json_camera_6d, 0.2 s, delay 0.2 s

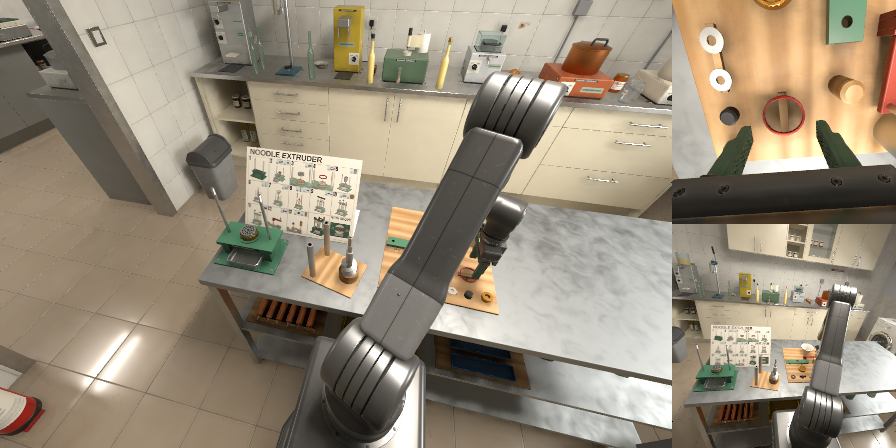R 432 126 847, 0 70 71, 25 -69 68, 69. Base. Head 13 45. Camera 762, 0 -71 -71
{"arm": {"position": [0.432, 0.126, 0.847], "rotation": [-0.968, -0.181, 0.175, 0.252, -0.686, 0.683], "gripper": 0.069}, "base": [0.000, 0.000, 0.000], "head": [0.232, 0.785]}

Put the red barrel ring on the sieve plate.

{"arm": {"position": [0.431, 0.134, 0.854], "rotation": [-0.968, -0.181, 0.175, 0.252, -0.686, 0.683], "gripper": 0.069}, "base": [0.000, 0.000, 0.000], "head": [0.231, 0.785]}
